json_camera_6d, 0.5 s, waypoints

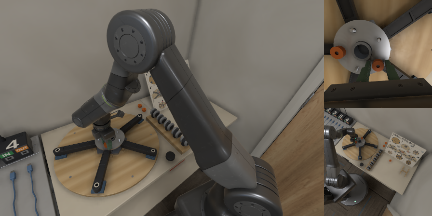R -260 170 697, -8 79 61, 71 47 -52, 37. Base. Camera 641, 9 -79 -61
{"arm": {"position": [-0.260, 0.170, 0.697], "rotation": [0.696, -0.394, 0.600, 0.713, 0.474, -0.516], "gripper": 0.037}, "base": [0.000, 0.000, 0.000]}

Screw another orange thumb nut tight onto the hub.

{"arm": {"position": [-0.259, 0.170, 0.697], "rotation": [-0.354, -0.594, 0.722, 0.931, -0.155, 0.329], "gripper": 0.037}, "base": [0.000, 0.000, 0.000]}
